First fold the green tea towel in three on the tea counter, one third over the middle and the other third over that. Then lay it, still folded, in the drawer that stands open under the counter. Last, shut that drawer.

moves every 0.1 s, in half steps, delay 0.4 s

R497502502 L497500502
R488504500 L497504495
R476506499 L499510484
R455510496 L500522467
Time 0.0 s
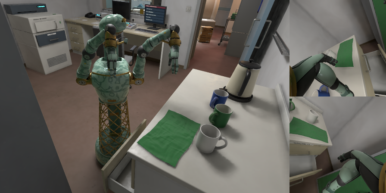C534 R466591439500600500512500401081t513490603i518589604m503590605e424584479 L541590457500600500488500599081t513510603i518411604m503411605e501580490

R432518491 L501534450499498498500
R419524488 L503542434499496498500
R411524488 L503548422
R410524489 L506552420498496501500
R411524491 L506552420
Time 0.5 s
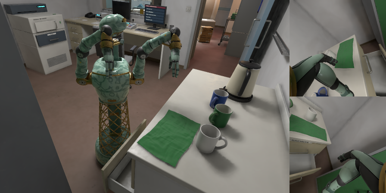C534 R459593438500600500512500401081t513490603i518589604m503590605e415581478 L542594451499600500487500599081t513510603i518411604m503411605e500581487

R411524491 L506552420499498498500
R411524488e425532491 L505552419499496498500
R410524486e430538490 L505552419497496499500
R409524487 L505552419
R409524487 L504548424497498499500
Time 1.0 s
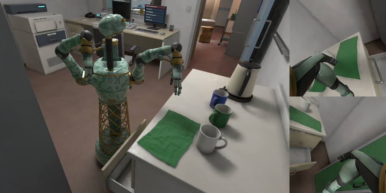C534 R435600434500600500512500401081t513490603i518589604m503590605e388582476 L543608429499600500484500599081t513510603i518411604m503411605e500587475

R411524488 L505542433497496499500
R414524488 L504534447
R420522490 L502524466
R436516493 L501512483
R456510495 L500504496
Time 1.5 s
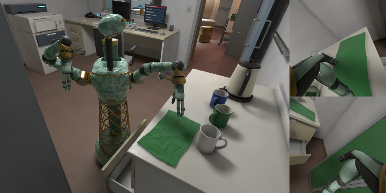C534 R407607430501600500512500401081t513490603i518589604m503590605e365596477 L545623405500600500481500598081t513510603i518411604m503411605e508600464

R477506498
hold
R499500503
hold
hold
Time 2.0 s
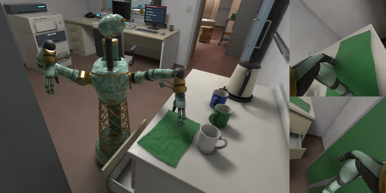C534 R392611427500600500512500401081t513490603i518589604m503590605e358603478 L545626399500600499481501598081t513510603i518411604m503411605e514605463

hold
hold
R500500504
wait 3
R501498502
R501496502
R502494503e501494497 L500502504e490496495
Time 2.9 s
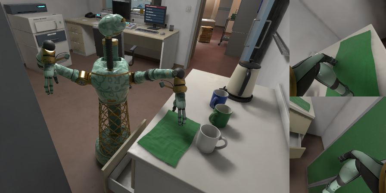C534 R392611427500600500512500401081t513490603i518589604m503590605e357604479 L545626399500600499481501598081t513510603i518411604m503411605e514605463

R500492504e501490497 Le484490494
R499490503e501488497
R499486503e502486496 Le486490493
R501482502e502482496 Le483486492
R501480502e503478498 Le486484493
R501478502e503476498 Le486484493
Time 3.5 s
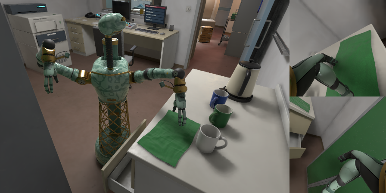C534 R392610428500600500512500401081t513490603i518589604m503590605e357602478 L546626399500600499481501598081t513510603i518411604m503411605e512603462

R499474503e502474496 Le486482493
R499472503e501472497 Le486480493
R501470502e502470499 Le487480491
R502466503e503466498 L499502503e487478491
R502464503e502466496 Le490478492
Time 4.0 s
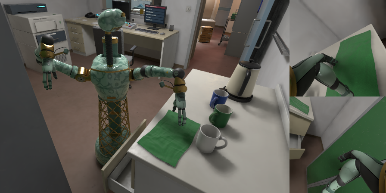C534 R392603427500600500512500401081t513490603i518589604m503590605e357596478 L546626399500600499481501598081t513510603i518411604m503411605e507597460

R501464502e501464497 Le490476492
R499462503e501462497 Le492476491
R500460504e501460497 Le492476491
R501460502e502458499 Le495476492
R501458502e503458498 L500502504e495476492
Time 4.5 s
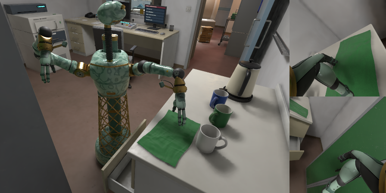C534 R392595427500600500512500401081t513490603i518589604m503590605e357588478 L545626399500600499481501598081t513510603i518411604m503411605e503591458

R502456503e502458496 Le497476492
R502456503e502456496 Le497476492
R501456502e502456496 Le499476491
R501454502e503456498 Le500476493
R500454504e503456498 Le502478492
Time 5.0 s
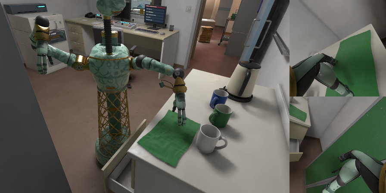C534 R392583427500600500512500401081t513490603i518589604m503590605e357577479 L545626399500600499481501598081t513510603i518411604m503411605e501583456

R500454504e503456498 Le502480492
R502456503e503456498 Le503480493
R502456503e504456495 Le505480492
R501456502e504456495 Le505480492
R501456502e502456496 Le506482494
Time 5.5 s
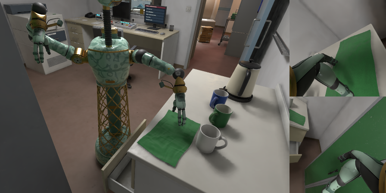C534 R391571427500600500512500401081t513490603i518589604m503590605e357564478 L545626399500600499481501598081t513510603i518411604m503411605e500575455

R502458503e502456496 Le506482494
R502460503e501458497 Le507482496
R500460504e501460497 Le507484496
R500462504e501460497 Le507486496
R501464502e501460497 Le507486496
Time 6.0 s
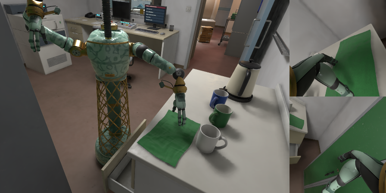C534 R392557427500600500512500401081t513490603i518589604m503590605e358550478 L545627399500600499481501598081t513510603i518411604m503411605e501567453

R501466502e500462496 Le508486497
R502468503e500466496 Le508488497
R502470503e501470497 L499498503e506492498
R500472504e502472496 Le506494498
R500474504e502474496 Le507494500
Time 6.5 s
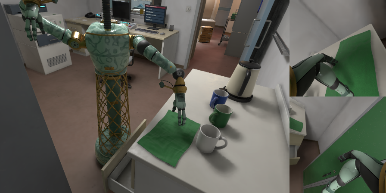C534 R392548427500600500512500401081t513490603i518589604m503590605e357541479 L545627399500600499481501598081t513510603i518411604m503411605e502563452

R501478502e502476496 Le507496500
R501480502e502480496
R500482504e503482498 L500498504
R500486504e503486498
R502488503e502488496
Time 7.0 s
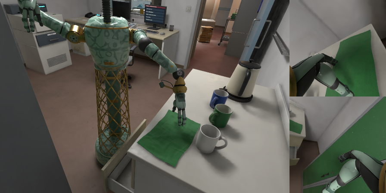C534 R392540427500600500512500401081t513490603i518589604m503590605e357533479 L545626399500600499481501598081t513510603i518411604m503411605e504559451

R502492503
hold
R499498503
hold
hold
